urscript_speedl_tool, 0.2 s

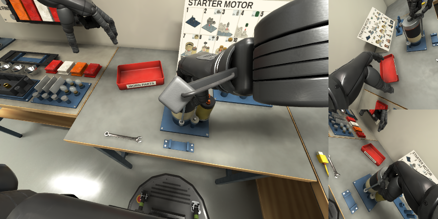R 49 247 203, -5 99 11, -36 -12 92, 2, tips 17 33 106, 19 56 108, 6 44 68, -10 41 61, -22 40 55. L -203 203 360, 1 100 0, -91 1 -42, 94, tips 15 8 124, 24 -101 125, 6 -102 125, -10 -41 66, -21 -39 59. Base. Camera 1267, -2 84 54, 100 2 0

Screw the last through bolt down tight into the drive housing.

speedl(in_tool([0.007, 0.001, 0.005, 0.01, 0.14, -1.22]), a=5) # right
rq_move(247) # right
set_thumb([-0.006, -0.013, 0.005]) # right
set_index([-0.005, 0.020, 0.008]) # right
set_middle([0.000, 0.000, 0.000]) # right
set_ring([0.000, 0.000, 0.000]) # right
set_little([0.000, 0.000, 0.000]) # right
speedl(in_tool([0.000, 0.004, 0.000, 0.00, 0.00, 0.00]), a=5) # left
rq_move(4) # left
set_thumb([0.000, 0.000, 0.000]) # left
set_index([0.000, 0.000, 0.000]) # left
set_middle([0.000, 0.000, 0.000]) # left
set_ring([0.000, 0.000, 0.000]) # left
set_little([0.000, 0.000, 0.000]) # left
set_base([0.000, 0.000, 0.00])
